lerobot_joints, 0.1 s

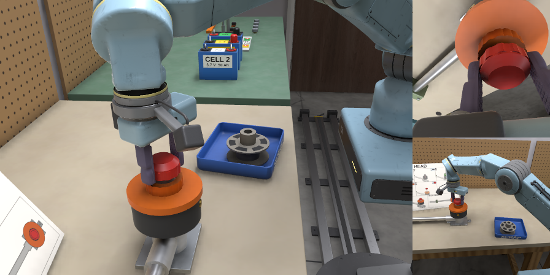R joints -50 55 -10 48 -18 93 44, 527 491 145, -1 1 -100, -50 -87 -1, 45. Torso joints 513. Camera 382 917 426, 14 -87 -46, -99 -14 -3
{"j1.pos": -50.0, "j2.pos": 54.7, "j3.pos": -10.3, "j4.pos": 48.0, "j5.pos": -18.4, "j6.pos": 92.9, "j7.pos": 44.1, "grip.pos": 63, "t1.pos": 513.0}

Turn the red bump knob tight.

{"j1.pos": -51.2, "j2.pos": 54.9, "j3.pos": -16.3, "j4.pos": 48.5, "j5.pos": -13.4, "j6.pos": 92.7, "j7.pos": 68.3, "grip.pos": 50, "t1.pos": 513.0}
